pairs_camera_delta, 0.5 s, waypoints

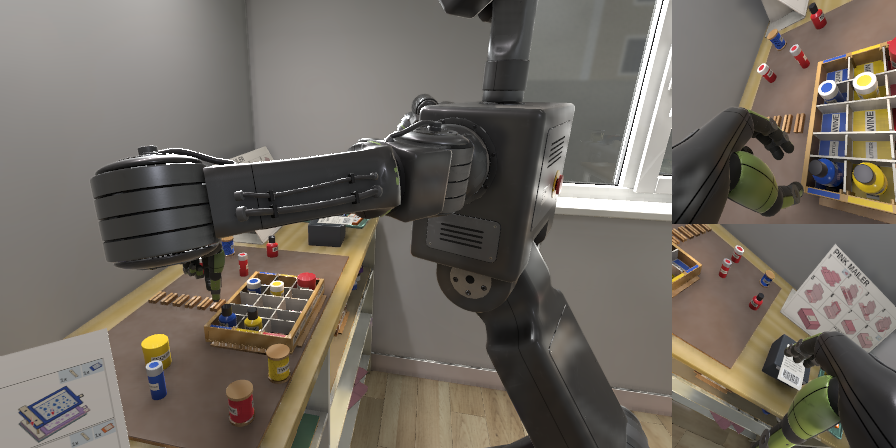R 140 -134 1145, 1 94 33, -97 -7 22, 96, tips 15 -12 123, 21 106 124, 4 106 125, -13 107 122, -28 104 102. L -242 130 784, -1 94 33, 37 31 -88, 33, tips 15 -23 124, 24 -71 126, 7 -71 125, -10 -41 66, -21 -39 60. Base. Camera 1301, 0 -94 -33

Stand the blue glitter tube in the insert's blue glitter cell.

R: position x=+0 y=+0 z=-1 | L: position x=-57 y=+72 z=-150 rotation rx=-0.3 ry=-4.9 rz=-2.1 grip=-1 thumb thumb_x=+0 thumb_y=+0 thumb_z=+0 index index_x=+0 index_y=-1 index_z=+0 middle middle_x=+0 middle_y=+0 middle_z=+0 ring ring_x=+0 ring_y=+0 ring_z=-1 little little_x=+0 little_y=+0 little_z=+0
